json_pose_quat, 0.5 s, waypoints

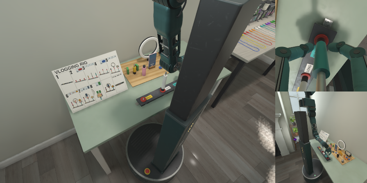R 98 -364 84, 0 0 -100, -92 39 0, 35, tips 0 -26 152, 23 13 152, -22 13 152. Base. Camera -230 463 846, 46 -47 -76, -72 -70 0
{"arm": {"position": [0.098, -0.364, 0.084], "rotation": [0.001, -0.551, 0.834, 0.002], "gripper": 0.035, "thumb": [0.000, -0.026, 0.152], "index": [0.023, 0.013, 0.152], "middle": [-0.022, 0.013, 0.152]}, "base": [0.000, 0.000, 0.000]}

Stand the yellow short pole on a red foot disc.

{"arm": {"position": [0.098, -0.365, 0.161], "rotation": [0.000, -0.551, 0.834, 0.001], "gripper": 0.036, "index": [0.022, 0.013, 0.152]}}
